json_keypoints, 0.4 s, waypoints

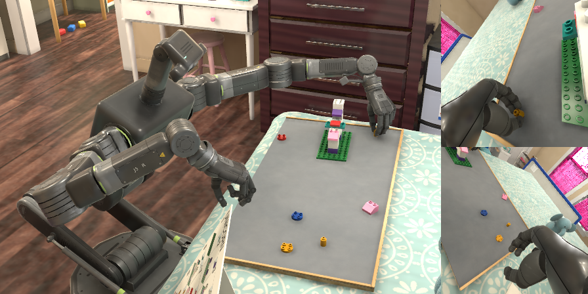R 558 -231 193, 2 -1 -100, 74 68 1, 28, tips 15 25 124, 24 68 126, 6 68 125, -10 40 66, -21 39 60. L 659 554 33, 0 0 -100, -80 60 0, 11, tips 15 -33 125, 23 -61 125, 7 -58 126, -10 -40 66, -21 -39 60. Base. Camera 1181 -1218 1000, -48 73 -49, 85 52 -5
{"right": {"points": [555.1, -229.7, 313.3, 540.0, -246.7, 193.1, 575.3, -214.4, 193.6], "thumb": [15.5, 25.4, 124.1], "index": [23.6, 68.4, 125.7], "middle": [6.2, 68.1, 124.8], "ring": [-9.6, 39.8, 65.9], "little": [-21.0, 38.7, 60.0]}, "left": {"points": [658.5, 553.7, 153.3, 646.4, 563.1, 33.2, 671.3, 544.3, 33.3], "thumb": [15.1, -32.9, 124.7], "index": [23.4, -60.7, 125.0], "middle": [6.7, -57.5, 126.0], "ring": [-9.7, -40.1, 66.1], "little": [-21.1, -38.8, 59.6]}, "base": [0.0, 0.0, 0.000]}

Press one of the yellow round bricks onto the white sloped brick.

{"right": {"points": [555.3, -229.5, 313.1, 540.2, -246.6, 192.8, 575.6, -214.2, 193.4], "thumb": [15.4, 25.5, 124.1], "ring": [-9.7, 40.2, 65.1], "little": [-20.7, 38.7, 59.9]}, "left": {"points": [647.2, 546.2, 196.4, 636.0, 554.9, 76.4, 659.3, 536.7, 76.5], "thumb": [15.1, -31.5, 124.3], "index": [23.5, -53.0, 125.8], "middle": [5.7, -58.3, 125.4], "ring": [-9.8, -40.6, 65.5], "little": [-21.3, -39.3, 59.2]}}
